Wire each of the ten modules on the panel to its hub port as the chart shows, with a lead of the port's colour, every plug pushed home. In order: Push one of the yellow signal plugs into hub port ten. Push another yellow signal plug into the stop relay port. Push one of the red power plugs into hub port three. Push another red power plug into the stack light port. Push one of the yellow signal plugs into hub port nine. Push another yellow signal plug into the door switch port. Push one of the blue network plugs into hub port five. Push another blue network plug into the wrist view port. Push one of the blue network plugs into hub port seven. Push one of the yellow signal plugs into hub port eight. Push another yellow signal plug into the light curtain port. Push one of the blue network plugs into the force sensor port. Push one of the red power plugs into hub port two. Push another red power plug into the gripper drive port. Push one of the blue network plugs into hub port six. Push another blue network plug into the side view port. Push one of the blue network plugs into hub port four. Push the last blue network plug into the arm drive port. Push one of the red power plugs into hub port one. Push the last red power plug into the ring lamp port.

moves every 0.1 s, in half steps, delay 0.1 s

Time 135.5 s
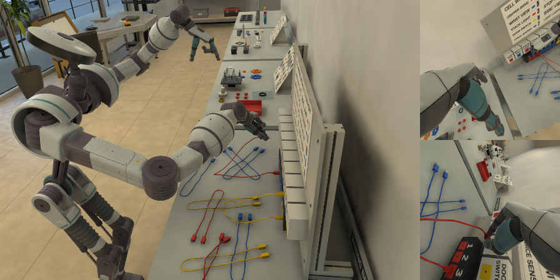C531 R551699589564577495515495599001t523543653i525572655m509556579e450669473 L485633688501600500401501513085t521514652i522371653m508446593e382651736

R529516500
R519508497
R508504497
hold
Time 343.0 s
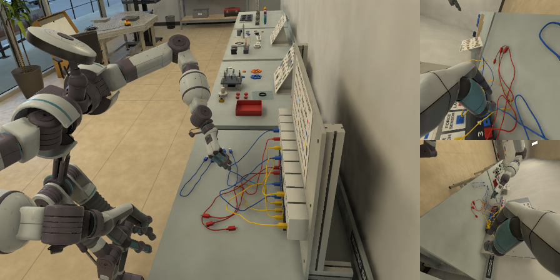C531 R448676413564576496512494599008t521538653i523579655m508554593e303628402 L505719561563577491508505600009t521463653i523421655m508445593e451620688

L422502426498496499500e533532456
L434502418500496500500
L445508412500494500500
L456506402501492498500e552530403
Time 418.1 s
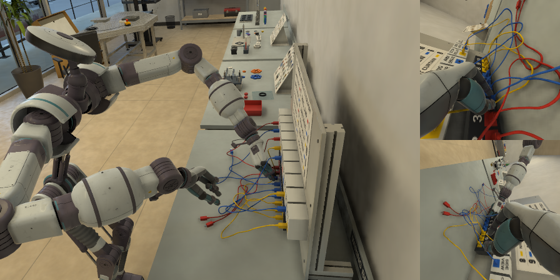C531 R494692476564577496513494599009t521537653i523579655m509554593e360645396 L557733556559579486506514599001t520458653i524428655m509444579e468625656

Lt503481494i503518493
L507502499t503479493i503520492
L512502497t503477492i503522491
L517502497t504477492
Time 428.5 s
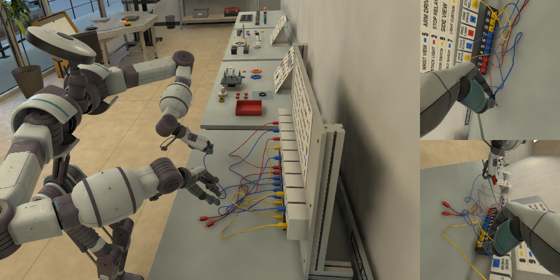C531 R494692476564577496513494599009t521537653i523579655m509554593e360646396 L483720594538576553415506552000t520455653i524427655m509444579e454640686

L514452414499542502500e509458484
L521450413497542501500e506460487
L523450414497542501500e505460485
L522452416497544501500e502460486
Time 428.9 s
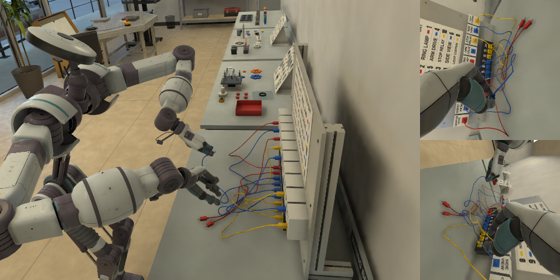C531 R494692476564577496513494599009t521537653i523579655m509554593e360646396 L486710574552576539435506576000t520455653i524427655m509444579e457632682

L523452414497544501500e502460486
L529454416497542501500e503464484
L535456417497540501500e504466480
L543466418497538501500e508470473
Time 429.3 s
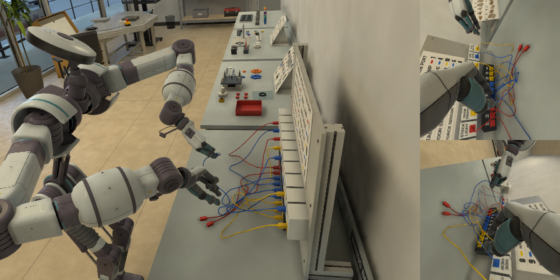C531 R494692476564577496513494599009t521537653i523579655m509554593e360646396 L491700556561576521462505592000t520455653i524427655m509444579e459623677

L554472419497536501500e511472465
L563482423497534501500e513478460
L569486424497532501500e515478456
L573488425497530501500e516474450
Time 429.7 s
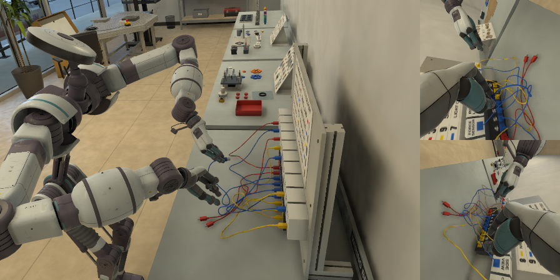C531 R494692476564577496513494599009t521537653i523579655m509554593e360646396 L502694538564576505487505599000t520455653i524427655m509444579e461616669

L574490428497528501500e516466435
L576496433497524501500e515464432
L579502441498520499500e514464425
L580512453498512499500e513474427
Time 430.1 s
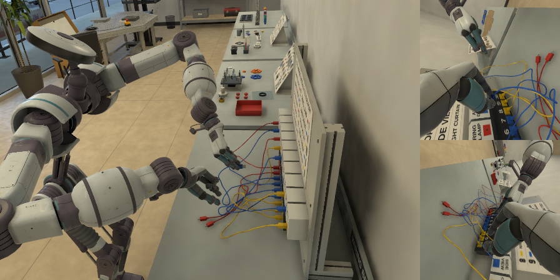C531 R494692476564577496513494599009t521537653i523579655m509554593e360646396 L517692522564577492507505600000t520455653i524427655m509444579e465609656

L582516462498506499500
L578526473
L575528479
L566524484
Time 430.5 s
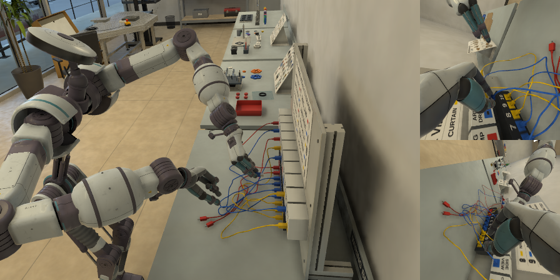C531 R494692475564577496513494599009t521537653i523579655m509554593e360646396 L531696514563577488513505599000t520455653i524427655m509444579e467604639

L553522489
L540516494
L527510499t505480493i504520493
L513506499t504486496i502514496m500500499
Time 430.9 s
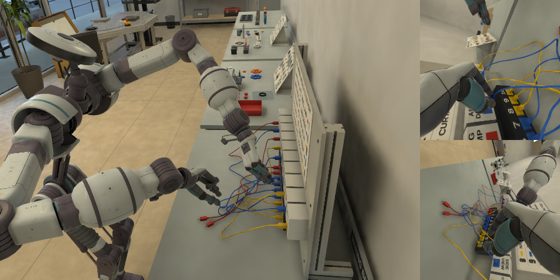C531 R494692475564577496513494599009t521537653i523579655m509554593e360646396 L545701511563577487513506599000t520455653i524427655m509444579e468601627

Lt503489497i501511497
Lt503489497
L502498501
hold
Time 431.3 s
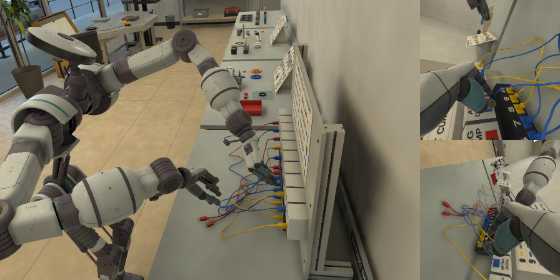C531 R494692476564577496513494599009t521537653i523579655m509554593e360646396 L547702511563577487513506599000t520456653i524426655m509444578e468601625

hold
hold
hold
L503498497495496502500
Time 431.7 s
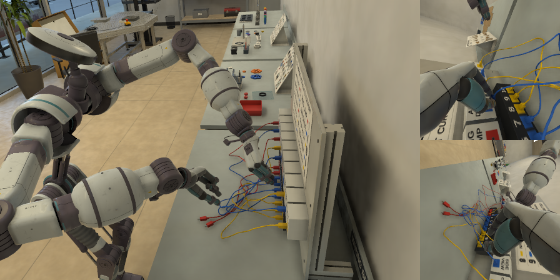C531 R494692476564577496513494599009t521537653i523579655m509554593e360646396 L547702511563576487513506599001t521456653i524426655m509444578e468601625

L508496497490490502500
L513498501493492501500t503487497i502513496m500500501
L514498502
L510496498t503488496i502512496
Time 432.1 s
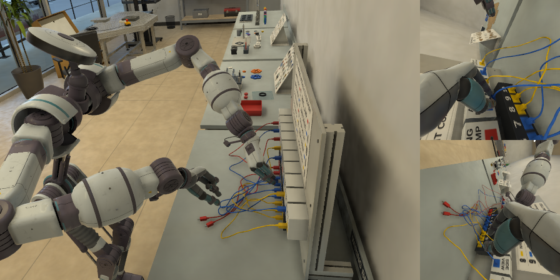C531 R494692476564577496513494599009t521537653i523579655m509554593e360646396 L548702510563577487508510599001t521456654i524426655m509444578e470609631

L503500497
L505500498t502489496
L506500501
L506502501
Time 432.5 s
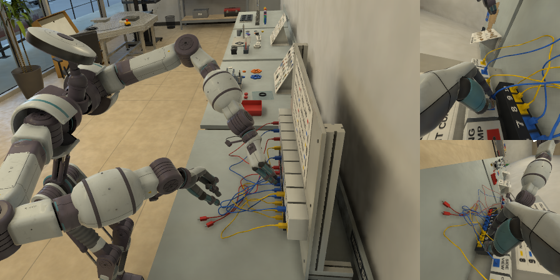C531 R494692475564577496513494599009t521537653i523579655m509554593e360646396 L550701510563576487508510599001t521456653i524427655m509444579e470608629

L506502501t502487496
L506502501t502484496i502514496
Lt503482495i503516495
Lt503480494i503518494
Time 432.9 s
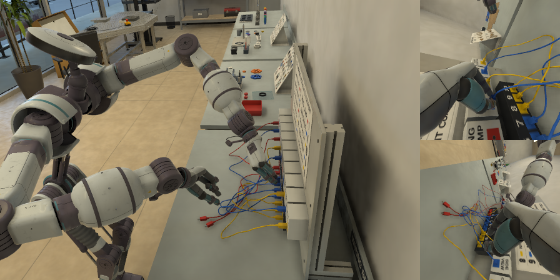C531 R494692476564577496513494599009t521537653i523579655m509554593e360646396 L550701510563577487508511599001t521457654i524427655m509444579e470607628

Lt503478492i503520492
Lt503476491i503522491
L505502498
hold
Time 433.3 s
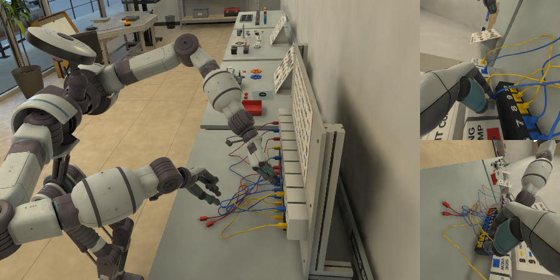C531 R494692476564577496513494599009t521537653i523579655m509554593e360646396 L550701510563577487508511599000t521456653i525428655m509444579e470607628

L500502500
L496502500
L491502500
L488500501t504483494i502516494m500500499
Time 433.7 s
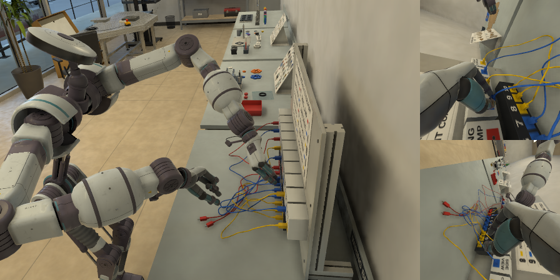C531 R494692476564577496513494599009t521537653i523579655m509554593e360646396 L550701510563577487508510599000t520456653i525427655m509444579e470608629

L490498502t503489497i500510497
Lt504489497
hold
Lt503488497
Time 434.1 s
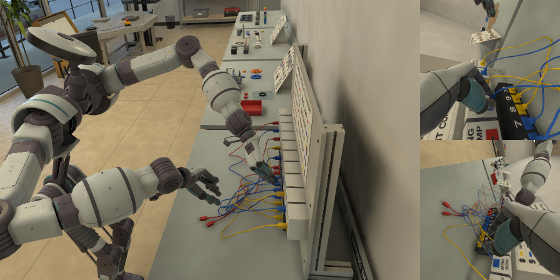C531 R494692476564577496513494599009t521537653i523579655m509554593e360646396 L548701511563576487508510599001t521456653i524426655m509444578e470610632

hold
hold
hold
L497502497499496497500
L499500497499492493500
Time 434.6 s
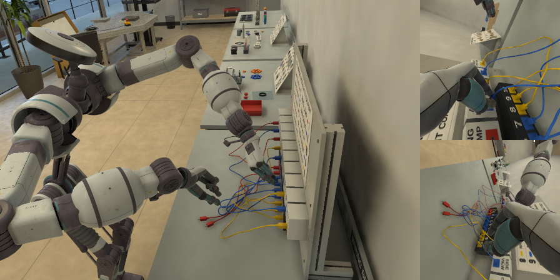C531 R494692476564577496513494599009t521537653i523579655m509554593e360646396 L548701510563577487508510599001t521456654i524426655m509444578e470610632

L503502503500490491500t502487496i502513496m500500501
L505496504498492490500t502489497i502512497e507570534
L504498502499496493500t502487496i502513496
L506500501
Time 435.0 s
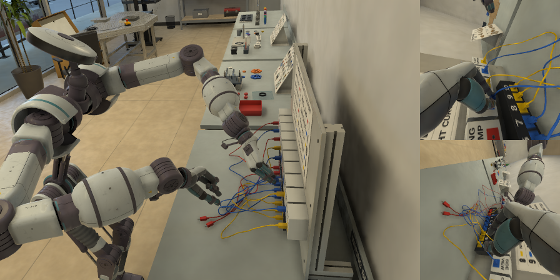C531 R494692476564577496513494599009t521537653i523579655m509554593e360646396 L549701511568573490503511599001t521456654i524426655m509444578e472624639

L506496496t502488497i502512496
L505502498
L504502500
L506502501
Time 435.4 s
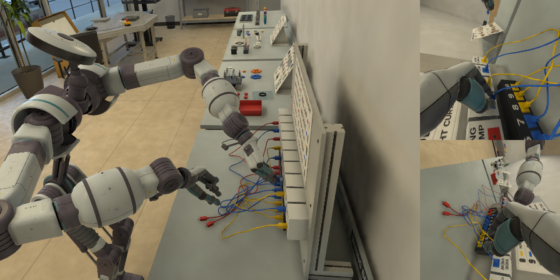C531 R494692475564577496513494599009t521537653i523579655m509554593e360646396 L550701510569572491502511599001t521456654i524427655m509444579e472625639

Lt502485496i502513496
L507500499t502483495i502515495
Lt502481494i502517494
L507502499t502479493i503519493
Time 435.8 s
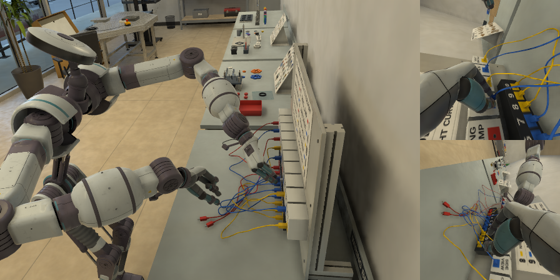C531 R494692476564577496513494599009t521537653i523579655m509554593e360646396 L550701510569572491503511599001t521457654i524427655m509444579e472625639

Lt503476492i504521492
Lt502475491i504522491
Lt502476491
hold
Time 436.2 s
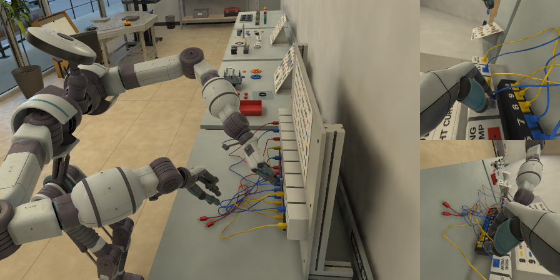C531 R494692476564577496513494599009t521537653i523579655m509554593e360646396 L550701510569572491503511599000t521456654i525428655m509444579e472625639

hold
L502502501
L497500503
L491500500
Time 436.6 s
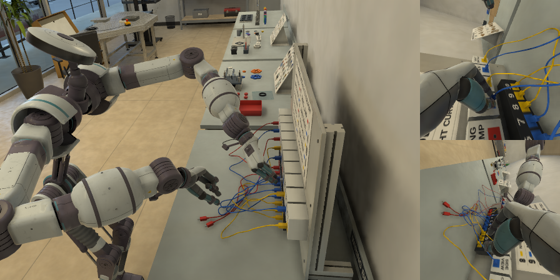C531 R494692476564577496513494599009t521537653i523579655m509554593e360646396 L550701510569572491503511599000t521456654i525428655m509444579e472625639

L487500501t503482494i502516494
Lt503489497i501510497m500500499
Lt503488497
hold
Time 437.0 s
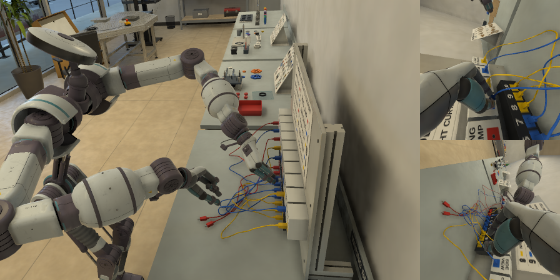C531 R494692476564577496513494599009t521537653i523579655m509554593e360646396 L548701511569572491502511599000t520456653i524427655m509444579e472626641

hold
hold
hold
L502502501500500511500
L506502501500500520500
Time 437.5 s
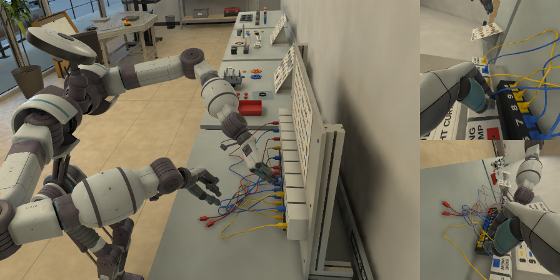C531 R494692476564577496513494599009t521537653i523579655m509554593e360646396 L548701511569572491502511599001t520456654i524426655m509444578e472626641

L510496498500500515500t503487496i502513496m500500501
L508498497t503485495i502515495
L506502501t503486496i502513496
L506500501t503488497i502511497
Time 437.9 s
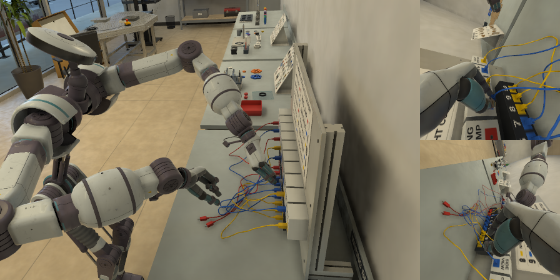C531 R494692475564577496513494599009t521537653i523579655m509554593e360646396 L549701510562578490502511599000t520456654i524426655m509444579e471616634

L506500501
L504498500
L504500500
L504502500
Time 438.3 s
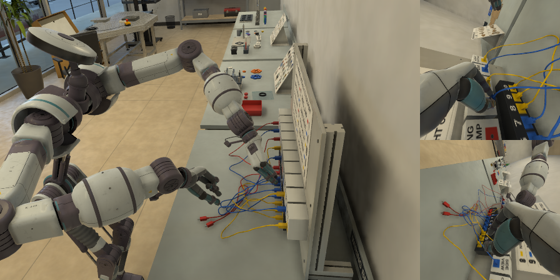C531 R494692476564577496513494599009t521537653i523579655m509554593e360646396 L551701510562578490502511599000t520456654i524426655m509444579e471615633

hold
hold
Lt502486495i502514495
Lt502484495i502517495
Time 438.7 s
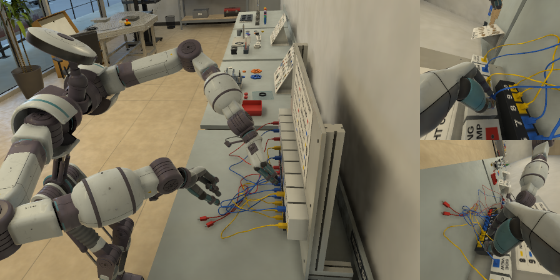C531 R494692476564577496513494599009t521537653i523579655m509554593e360646396 L551701510562578490502511599000t521456654i524426655m509444579e471615633

Lt503482494i503519494
Lt502484495i502516495
L504500502t503481494i503519493
L509502500t503483495i503517494
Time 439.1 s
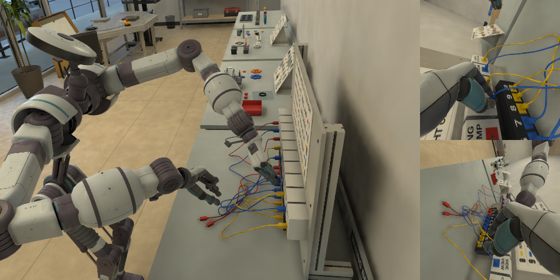C531 R494692476564577496513494599009t521537653i523579655m509554593e360646396 L551701510562578490502511599000t521456653i524427656m509444579e471615633

L514502498t503481494i503519493
L517502497t504478492i503521492
L517504497t504476491i503522491
L521504498t503476491e501506492
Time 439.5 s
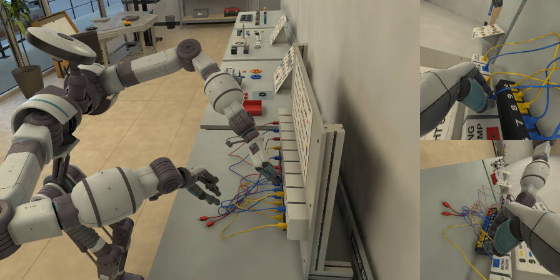C531 R494692476564577496513494599009t521537653i523579655m509554593e360646396 L552701510561578490502511599000t521456654i524427655m509444579e471613630

L522506499
hold
hold
L508506501
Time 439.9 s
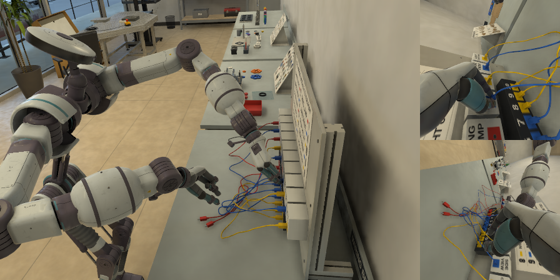C531 R494692476564577496513494599009t521537653i523579655m509554593e360646396 L554701510561578490502511599000t522456653i525428655m509444579e471613629

L501504503
L499504502
L499504502
hold
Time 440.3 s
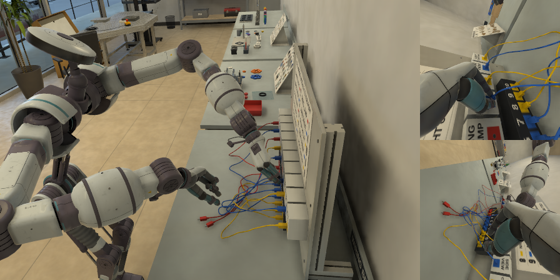C531 R494692475564577496513494599009t521537653i523579655m509554593e360646396 L553701510562578490502511599000t521456653i524427655m509444579e471615631

L500502500
hold
Lt504479493i503520493
Lt503487496i502513496
R498504504500506500500 Lt501495499i501504499
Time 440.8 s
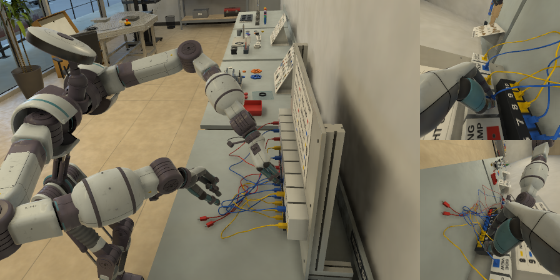C531 R494692476564577496513494599009t521537653i523579655m509554593e360646396 L553702510562578490502511599000t520456653i524427655m509444579e471615631

R497506507500514500500 L500500500t500501500i500500499
R496512514500524500500 L497496501i500500499
R494516519500534500500 L493490501t500501500i500500499
R491516525498538499500 L487482505i500499500
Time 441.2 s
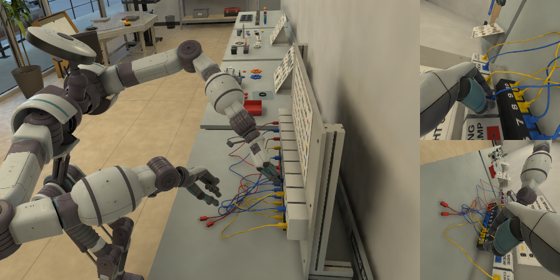C531 R493694477563577488526494596009t521537653i523579655m509554593e360646396 L553701510562578490502511599003t520458654i524425655m509444579e471615631

R490516526498540499500 L483478510t501502499i500497500
R492518527501544498500 L477478518500498500500t501505500i499495501m500501503
R494520528501550498500 L469480534500494500500i499497500m500501504
R495522531498554499500 L464484556500492500500t501503500m500501509
